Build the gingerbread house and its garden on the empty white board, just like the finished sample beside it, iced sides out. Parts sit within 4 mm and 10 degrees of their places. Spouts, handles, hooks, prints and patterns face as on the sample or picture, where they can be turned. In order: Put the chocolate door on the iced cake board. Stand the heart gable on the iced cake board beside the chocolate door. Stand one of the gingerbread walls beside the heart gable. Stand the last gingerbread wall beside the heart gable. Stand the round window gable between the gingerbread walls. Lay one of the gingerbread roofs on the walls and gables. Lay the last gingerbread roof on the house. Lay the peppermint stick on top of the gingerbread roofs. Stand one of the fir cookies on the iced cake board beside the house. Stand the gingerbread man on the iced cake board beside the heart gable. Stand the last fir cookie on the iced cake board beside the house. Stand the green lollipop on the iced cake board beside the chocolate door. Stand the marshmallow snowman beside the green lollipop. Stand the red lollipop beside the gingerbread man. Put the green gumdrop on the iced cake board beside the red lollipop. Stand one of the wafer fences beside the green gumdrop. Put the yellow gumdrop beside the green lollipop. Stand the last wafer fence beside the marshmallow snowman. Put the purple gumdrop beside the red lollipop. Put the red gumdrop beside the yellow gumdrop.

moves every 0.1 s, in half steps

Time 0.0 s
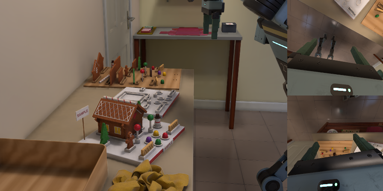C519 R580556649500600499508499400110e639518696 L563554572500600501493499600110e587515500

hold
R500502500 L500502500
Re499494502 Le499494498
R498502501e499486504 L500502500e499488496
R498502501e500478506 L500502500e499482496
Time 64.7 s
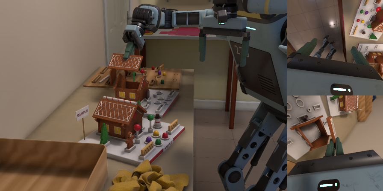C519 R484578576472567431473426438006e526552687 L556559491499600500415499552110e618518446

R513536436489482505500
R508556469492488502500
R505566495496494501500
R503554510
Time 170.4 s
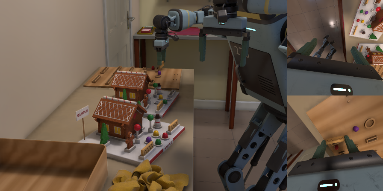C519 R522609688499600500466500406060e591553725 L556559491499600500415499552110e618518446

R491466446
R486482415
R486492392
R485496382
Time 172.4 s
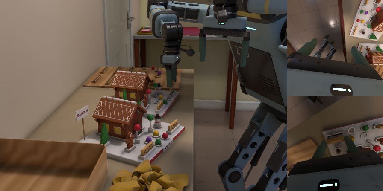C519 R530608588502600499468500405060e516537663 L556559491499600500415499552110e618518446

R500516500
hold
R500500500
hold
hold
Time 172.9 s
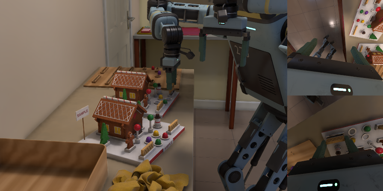C519 R530610588502600499468500405060e515538663 L556559491499600500415499552110e618518446

R501502502
R502504501500498500500
R502508499
R500512500
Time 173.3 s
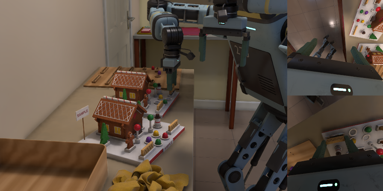C519 R530611588502600499469499405060e515539663 L556559491499600500415499552110e618518446

R500514500
R500514500
R500512500
R500508500
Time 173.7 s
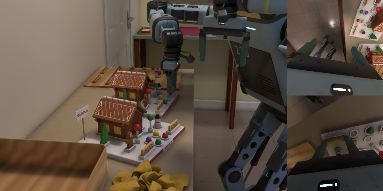C519 R530614588502600499469499405060e515540663 L556559491499600500415499552110e618518446

R500504500
hold
hold
R500500500500500500508
hold
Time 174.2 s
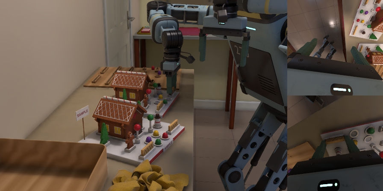C519 R530614588502600499469499405067e515541663 L556559491499600500415499552110e618518446

hold
hold
R500498500
R500484500
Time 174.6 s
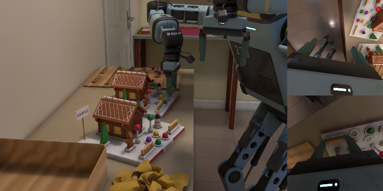C519 R530613588502600499469500405068e515541663 L556559491499600500415499552110e618518446

R501466502
R499450504501502502500
R495446512501506502500
R484460540501514502500e517476545
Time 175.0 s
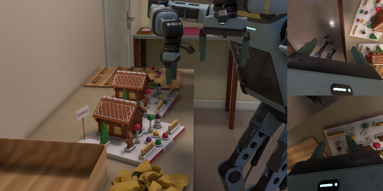C519 R529603590500600499466499406068e516536665 L556559491499600500415499552110e618518446

R474478570501522502463e528488577
R465492595501530504500e541496594
R460498607504538505500
R463502612504544505500
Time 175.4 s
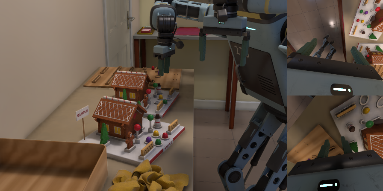C519 R521602610497600501444499417031e525535684 L556559491499600500415499552110e618518446

R468504615505548505500
R475502617505550505500
R484502619505552505500
R495502620505550505500
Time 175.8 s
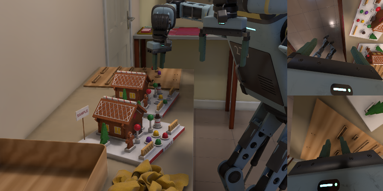C519 R516602636495600505417499444031e541540704 L556559491499600500415499552110e618518446

R501502620507548504500
R509502618507544502500
R513504613507540502500
R514508600506530500500
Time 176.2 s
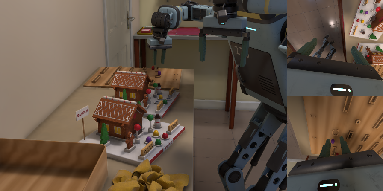C519 R518603660496599511404499472031e561546718 L556559491499600500415499552110e618518446

R510510580504522501500
R506516550502512501500
R501518527502506499500e523510506
R501512510e506508500
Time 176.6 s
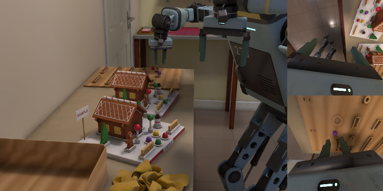C519 R519606670497599513402500480031e571548722 L556559491499600500415499552110e618518446

R499504502
hold
hold
R499516498
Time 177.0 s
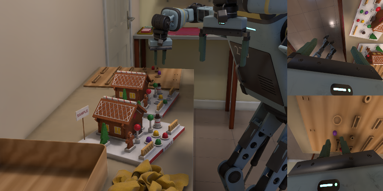C519 R519606670497599513402499480031e571549722 L556559491499600500415499552110e618518446

R499532498
R499544498
R499548498
R500538500
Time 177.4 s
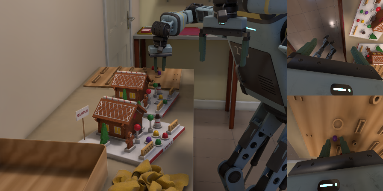C519 R519616670497599513402500480031e570549721 L556559491499600500415499552110e618518446

R500524500499500502500
R500512500
hold
hold
R500500500500500500484
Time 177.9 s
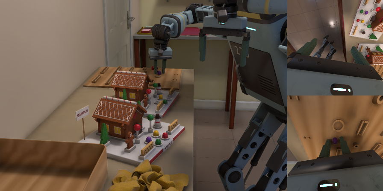C519 R519618670496599513402499480031e570549721 L556559491499600500415499552110e618518446

hold
hold
hold
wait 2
R500484500
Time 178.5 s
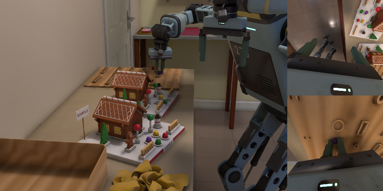C519 R519618670496599513402499480016e570549721 L556559491499600500415499552110e618518446

R499468496
R499466482500496500500
R499470459500494500500
R496474428502490499500
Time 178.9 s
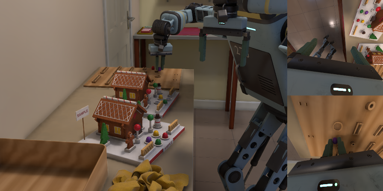C519 R519612666496599512402498478016e568548720 L556559491499600500415499552110e618518446

R493476402500484500500
R493476388499478498500e395468445
R494476383499476498500e392460429
R492474384500474500500
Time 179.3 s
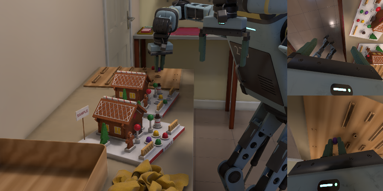C519 R518606643495599512407500464016e546541709 L556559491499600500415499552110e618518446

R494476383500472500500
R494476383500470500500
R493474381498470501500
R493476381498468499500e436472398
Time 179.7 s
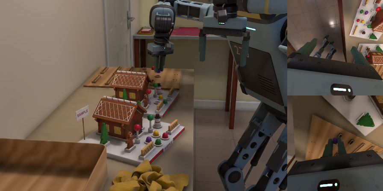C519 R517601618492599511417500445016e527535689 L556559491499600500415499552110e618518446

R494476383499468498500e445472393
R494474383500470500500e454474390
R493474381498470501500e464478390
R493476381498472501500e473484389
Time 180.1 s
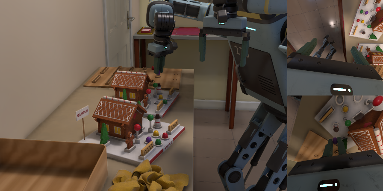C519 R516596593491599509432500427016e517529665 L556559491499600500415499552110e618518446

R494482383500474500500e480488387
R495496389500476500500
R494510400498480501500
R497538430498484501500
